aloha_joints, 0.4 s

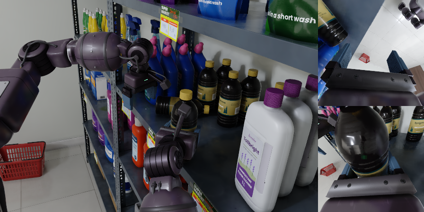R joints 58 12 -27 108 -154 59 24, 602 106 101, 69 72 -7, 72 -69 0, 67. L joints 111 78 -92 94 -72 98 -33, 564 353 98, 4 14 -99, -93 -35 -9, 94. Torso joints 336. Camera 257 -483 492, 37 82 -43, 92 -40 3
[1.944, 1.365, -1.613, 1.645, -1.258, 1.713, -0.569, 1.00, 1.021, 0.214, -0.467, 1.888, -2.691, 1.025, 0.414, 0.71, 0.336]

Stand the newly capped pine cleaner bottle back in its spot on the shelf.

[1.925, 1.140, -1.682, 1.272, -1.321, 1.677, -0.354, 1.00, 1.042, 0.210, -0.440, 1.731, -2.775, 0.964, 0.411, 0.65, 0.336]
